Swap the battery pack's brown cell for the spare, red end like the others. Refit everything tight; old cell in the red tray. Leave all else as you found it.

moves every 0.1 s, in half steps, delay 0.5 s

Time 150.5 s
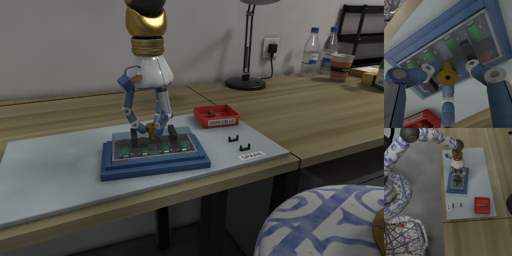C525 R479561381500600500447500585023t500481646i517509646m483510646e524448335

R500498500500606500500
R500498500500606502500
R500498498500606502500
R500498498500606500500
R500498500500606500500
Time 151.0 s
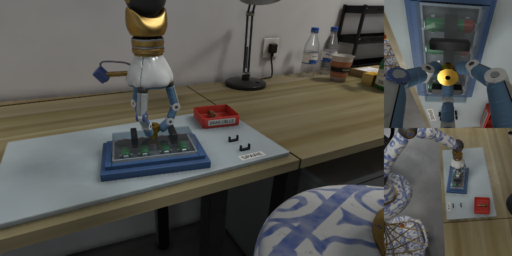C525 R479561381500600500540500592023t500481646i517510646m482510646e518448329

R500498500500606500500e482506482
R502498500500604500500
R500498498500604500500
R500498498500598500500
R500498500500564500500
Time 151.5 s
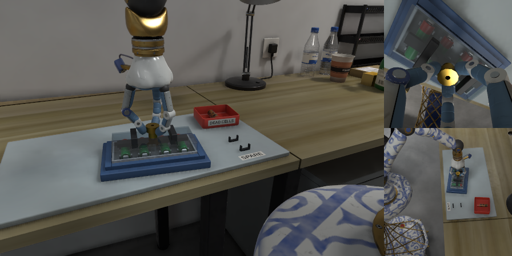C525 R479562381500600500598500518023t500481646i517510646m482510646e512450324

R500498500500524500500
Rt500508496i491495495m509493495
Rt500506497i493496496m507494496
Rt500505497i495497497m505496497
R500498500500498500500t500502499i498499499m502498499
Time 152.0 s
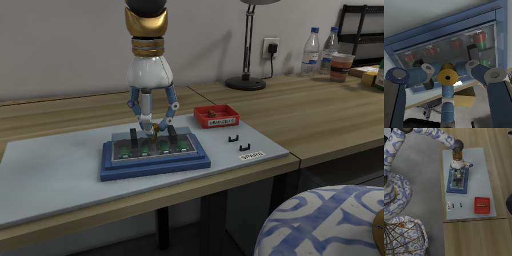C525 R480562381500600500579500438023t500481646i517510646m482510646e507452320

R500498500500494500500t500500501i500500501m499500500
R500498500500482500500t500499500i501500500m499500500
R500498500500464500500t500498500i501501500m499501500
R500500500500432500500t500498500i502501500m498501500
R500500500500406500500t500495500i504502500m497502500
R500500500500392500500i504502500m497502500
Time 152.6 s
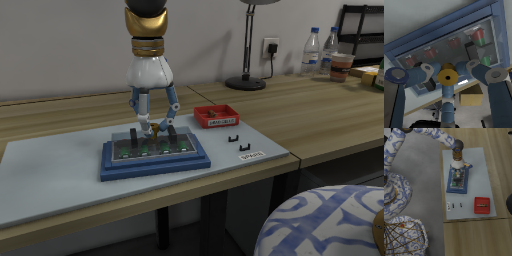C525 R480562381500600500579500438026t500479646i518510646m481510646e507452320

R502498500502390498500
R502498500502390498500i502501500
R500500500500390500500
R500500500498390500500
R500498500500390500500
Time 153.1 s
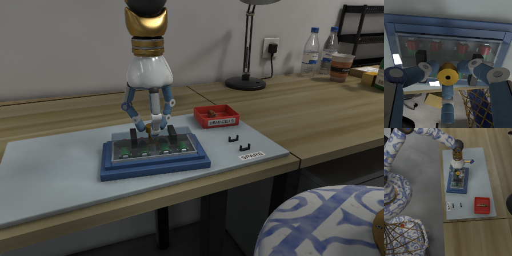C525 R479562381500600500600500500034t500475647i521512646m478512647e511450324

R500498500500390498500
R500500500500388498500
R500500500500388500500
R502500500498390500500
R502498500498390498500
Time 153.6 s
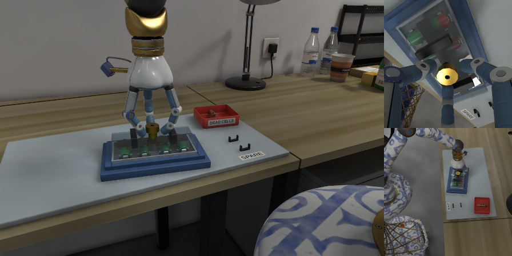C525 R479561381500600500554500584037t500474647i523513646m477513647e518448329

R500500500500398498500
R500500500500434500500
hold
hold
hold
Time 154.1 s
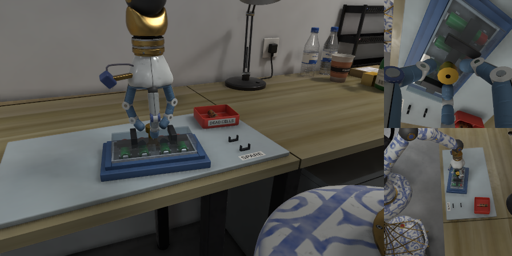C525 R479561381500600500456500590037t500474647i523513646m477513647e523448334

hold
Rt500503500i498499500m503499500
R500500500500504500500t500509500i493496500m507496500
R500498500500518500500t500512500i490494500m511494500
R500498500500538500500t500510500i490494500
R500500500500568500500t500503498i496498498m504498498
R500502500500594500500t500506495i491494494m508495494
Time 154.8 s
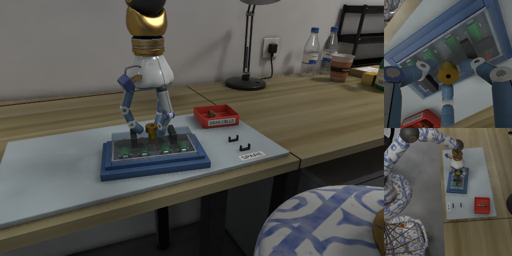C525 R479561381500600500432500573037t500474647i523513646m477513647e525448336

R500502500500608502500t500509494i487492491m512493492
R500500500502612502500t500511494i486492491m513493492
R500498500500612500500t500512494i485492491m514493492
R498498500500610500500i485492492
R500498500500610500500t500511495
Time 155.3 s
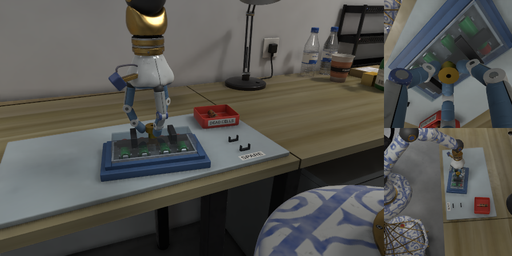C525 R479561381500600500464500593025t500480648i519511648m483510648e522448333

R500498500502610502500i486491493
R500498500502610502500
R500498500500610500500
R500498500500612500500
R500498500500612500500
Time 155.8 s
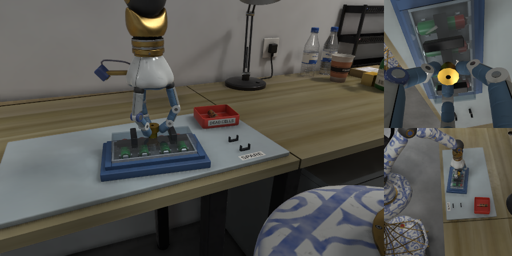C525 R479562381500600500560500580023t500481646i517511646m483509646e516449328

R500498500500610502500
R500498500500602502500
R500498500500566500500
hold
R500498500500504500500t500509496i488492494m511494495
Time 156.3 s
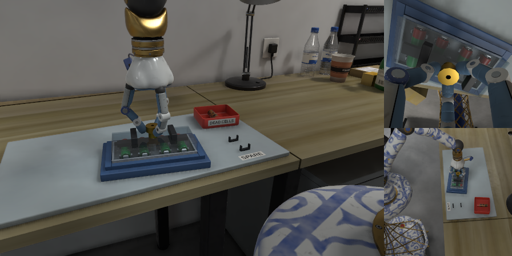C525 R479562381500600500600500491024t500481646i518510646m483509646e509451322

Rt500507497i491494495m508495496
Rt500505498i493495497m506496497
R500498500500498500500t500502499i497498499m502499499
R500498500500494500500t500499500i500501500m500501500
R500498500500482500500t500499500i501500500m499501500
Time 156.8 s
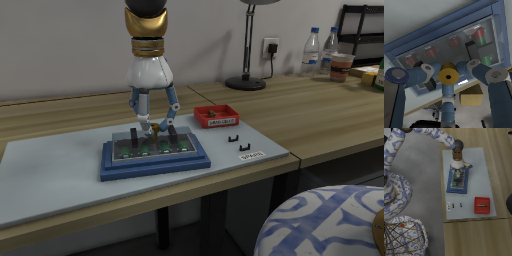C525 R480562381500600500577500437024t500481646i518510646m483510646e506453319

R500498500500464500500t500498500i502500500m499501500
R502498500500432498500t500498500i502500500m498501500
R502500500500404498500t500497500i503501500m498502500
R502500500500392500500i502501500m497502500
R500500500500390500500t500498500
R500498500500390500500t500498500i501501500m498501500
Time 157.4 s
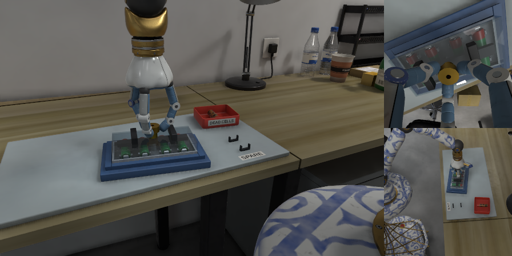C525 R479562381500600500583500444028t500479646i519512647m481510646e507452320

R500498500500390500500e531490526
R500500500500390500500
R502500500500390500500
R500500500500390498500
R500498500500390498500t500499500
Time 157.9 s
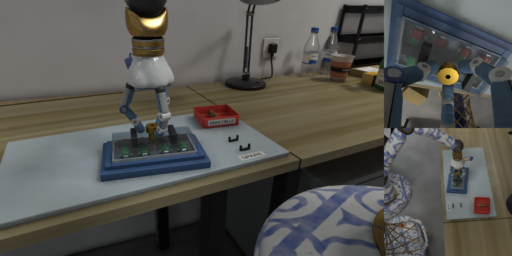C525 R479561381500600500595500530034t500475646i522512647m479512646e513450325

R500500500500390500500
R502500500500390500500
R502500502500390498500
R500498500498396498500
R500500500498434500500
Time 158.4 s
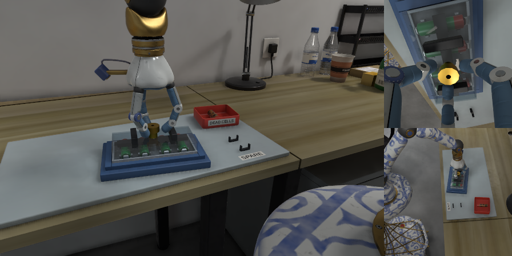C525 R479561381500600500525500597036t500474646i523513647m478513646e520448331

R500500500
hold
hold
Rt500502500i498498500m502499500
R500500500500504500500t500507500i493496500m506496500
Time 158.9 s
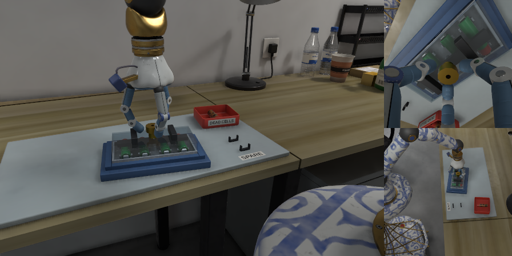C525 R479561381500600500435500576036t500473646i523513647m478513646e525448336

R500500500500518500500t500511500i490494500m509495500
R500500500500538500500t500511500i490495500m509495500
R500498500500568500500t500501499i497498498m503499498
R500500500500596500500t500504496i490495493m508494494
R500502500500608500500t500509493i484492489m514490490
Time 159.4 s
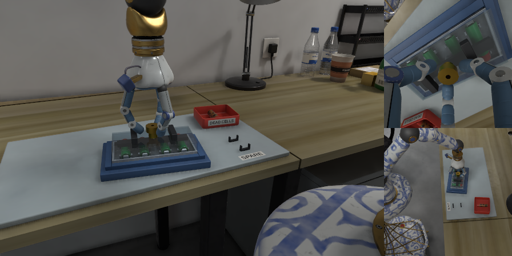C525 R479561381500600500433500574032t500475646i521512647m479512646e525448336

R500500500502610502500t500511495
R500498500502612502500i485493492m513492493
R500496500500612500500t500510496i486494493
R500496500500610500500
R500498500500610502500
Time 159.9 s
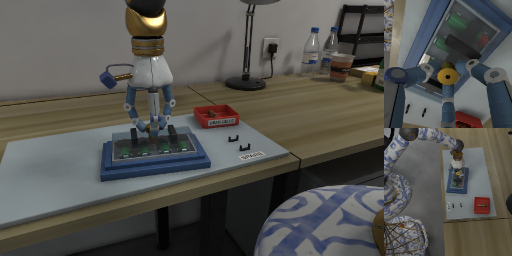C525 R479561381500600499493501600024t500479646i517509646m483510646e521448333

R500498498500610502500
R500496498500610500500
R500498500500610500500
R500498500502610500500
R500498500500610500500
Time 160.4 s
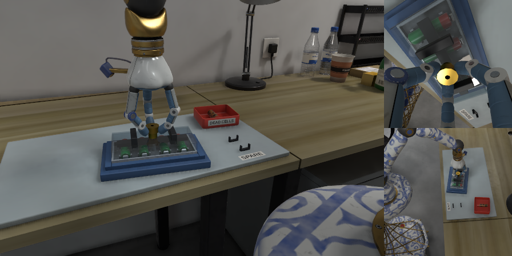C525 R479562381500600500581500558023t500480646i517509646m483510645e515449327

R500498498500602500500
R500496500500566500500
hold
R500498500500504500500
hold
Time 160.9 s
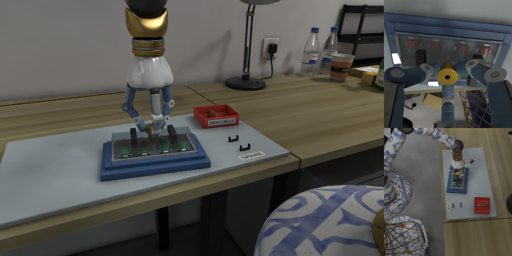C525 R480562381500600500593500462023t500480646i517509646m483510645e508452321

hold
Rt500506497i491496496m508495496
R500496500500494500500t500501500i498499500m501499500
R500496500500482500500t500499500i501500500m499500500
R500498500500464500500t500498500i501501500m499501500
R500498500500432500500i501501499m499501499
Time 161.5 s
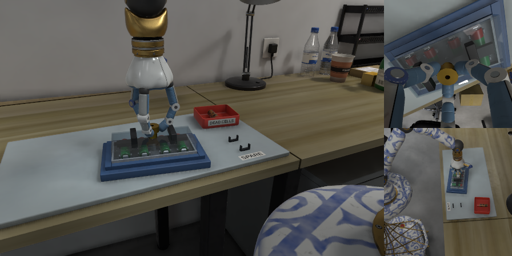C525 R480562381500600500578500437023t500480646i517509646m483510645e506453320

R500498500500404500500t500498499i502501499m498501499
R502498500502392500500t500498500i502500499m498501500
R502500500500390498500
R502500500500390498500t500498501i502501501m498501501
R500500500500390500500i502502501m498501501
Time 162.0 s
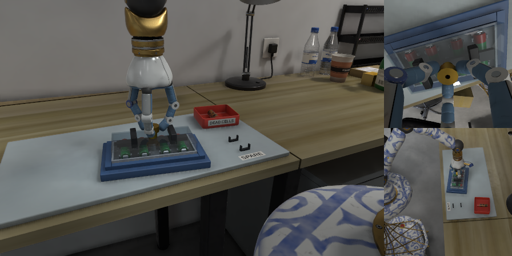C525 R479562381500600500592500461028t500477646i519511647m481511646e508452321

R500500500500390500500t500498501m498501501
R500500500500390500500
R500498500500390498500m499501500
R502498500500388498500
R500500500500390500500
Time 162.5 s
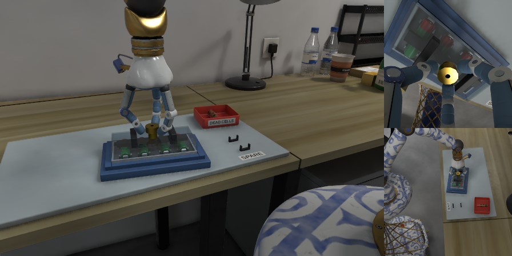C525 R479561381500600500582500557033t500475646i522512646m479512646e515449326

R500500500498390500500
R500500500498390498500
R500500500500398498500
R500500500500434500500
hold
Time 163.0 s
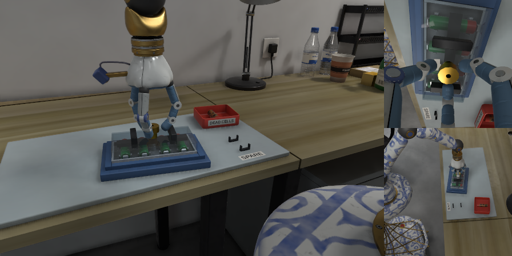C525 R479561381500600500495500600036t500474647i522513646m477513646e521448332

R500500500
hold
hold
hold
Rt500506500i495497500m504497500
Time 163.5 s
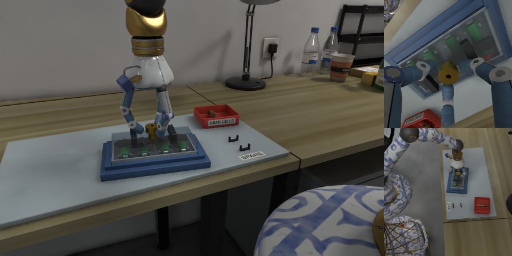C525 R479561381500600500432500573036t500474647i522513646m477513646e525448336

R500498500500504500500t500512500i490495500m509495500
R500498500500518500500t500512500i490494500m510494500
R500500500500538500500t500501499i498499499m501500499
R500500500500568500500t500504496i492496495m506497496
R500502500500594500500t500510493i486492491m512493492
R500500500500608502500e484500484
R500498500502610502500t500511495i485491492m513492493
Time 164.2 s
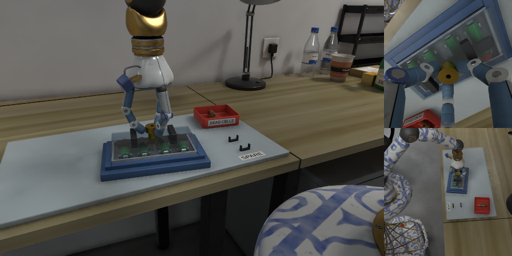C525 R479561381500600500436500577025t500480648i519511648m482510647e525448335

R502498500500610500500
R500498500500610500500m513493493
R500498500500612502500
R500498500500612502500
R500498500500610500500
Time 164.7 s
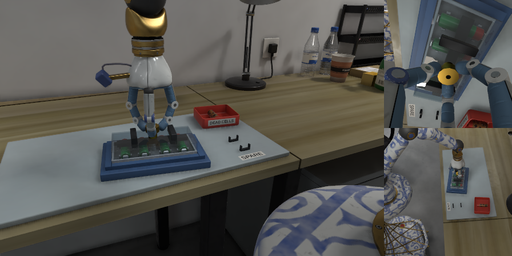C525 R479561381500600500513500599024t500480646i518510646m482510646e520448331

R500498500500610500500
R500498500500610500500
R500498500500610500500
R500498500500610500500
R500498498500602500500
